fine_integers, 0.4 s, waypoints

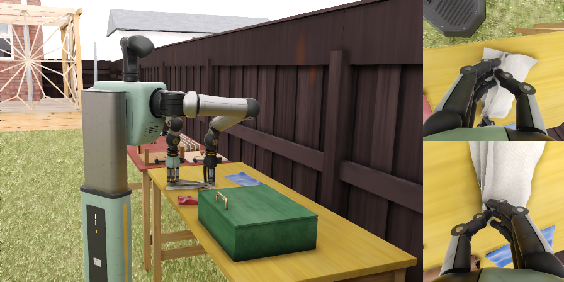R 467 -171 45, 16 13 -98, 73 65 20, 0, tips 0 -13 145, 23 -2 146, 0 5 148, -23 -1 146. L 336 -18 48, 12 12 -99, 73 66 17, 0, tips 0 10 145, 23 4 145, 0 -6 148, -23 2 145. Base. Camera -1277 -1286 634, 83 53 -18, 54 -84 1
46688,-17086,4516,12420,27757,2851,8,0,-1264,14548,2303,-167,14553,0,514,14848,-2303,-132,14555,33575,-1819,4769,12423,28096,2388,0,0,1048,14454,2303,383,14503,0,-596,14825,-2303,206,14527,0,0,0

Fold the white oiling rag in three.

46335,-17442,3136,12382,27712,2934,0,0,-368,14194,2303,-249,14517,0,-410,14493,-2303,-211,14561,33186,-2087,3329,12422,28099,2387,0,0,401,14194,2303,361,14520,0,216,14496,-2303,232,14482,-3,-3,0
